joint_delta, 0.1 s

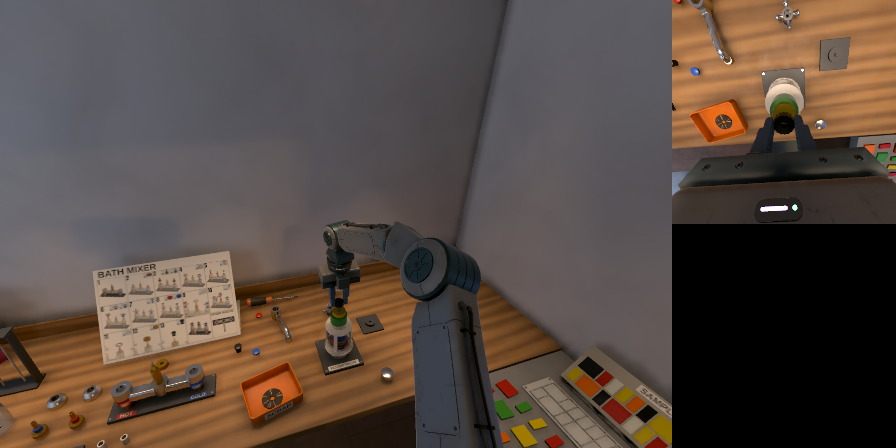R joints 21 53 42 70 -34 68 -166, 694 13 231, 1 1 -100, 13 -99 -1, 28. Torso joints 595. Base. Camera 14 135 838, 88 -15 -45, -16 -99 0

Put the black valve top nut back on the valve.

R499507496506496487504491 B500500500
